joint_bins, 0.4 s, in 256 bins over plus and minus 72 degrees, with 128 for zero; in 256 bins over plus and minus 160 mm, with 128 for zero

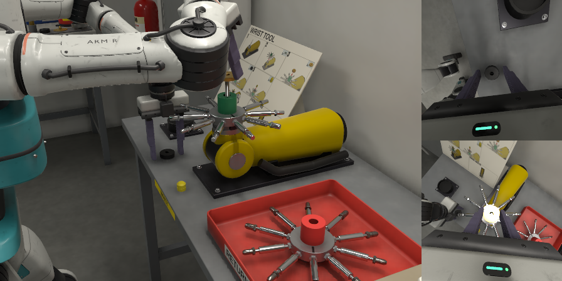R joints 87 18 -70 91 -110 93 44, 551 -11 283, 37 17 -91, 41 -91 0, 47. L joints 84 35 -110 97 -98 67 150, 450 166 17, 0 0 -100, 100 -6 0, 66. Torso joints 363. Camera 117 -881 581, 37 82 -44, 91 -42 -3

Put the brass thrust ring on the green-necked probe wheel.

126 129 127 129 127 127 128 74 128 128 128 128 128 128 128 132 128
